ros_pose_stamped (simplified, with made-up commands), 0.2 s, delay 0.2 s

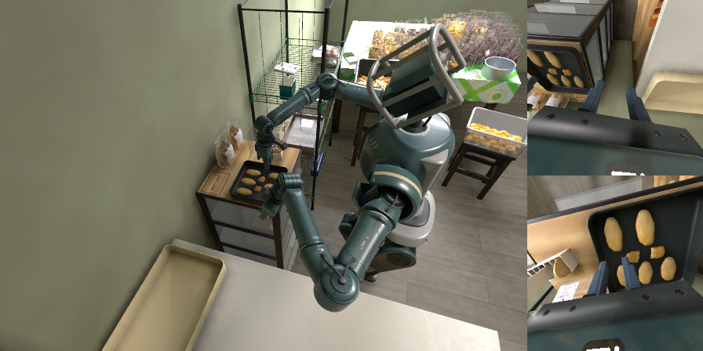R 521 25 963, 0 1 -100, -13 99 1, 26. L 393 305 1048, 41 -4 -91, 9 100 0, 42. Base. Camera 100 809 1874, 33 -58 -74, -90 -42 -8
right_pose: {position: {x: 0.5212, y: 0.0249, z: 0.9630}, orientation: {x: 0.065, y: -0.998, z: -0.003, w: 0.001}}
right_gripper: {position: 0.0257}
left_pose: {position: {x: 0.3933, y: 0.3045, z: 1.0476}, orientation: {x: 0.043, y: 0.976, z: -0.010, w: 0.211}}
left_gripper: {position: 0.0417}
base: {forward: 0.0000, left: 0.0000, turn_left: 0.000}

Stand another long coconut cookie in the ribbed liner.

right_pose: {position: {x: 0.5230, y: -0.0173, z: 1.0428}, orientation: {x: 0.116, y: -0.993, z: -0.002, w: 0.000}}
left_pose: {position: {x: 0.3930, y: 0.3040, z: 1.0479}, orientation: {x: 0.043, y: 0.976, z: -0.009, w: 0.211}}
base: {forward: -0.0001, left: 0.0000, turn_left: 0.000}
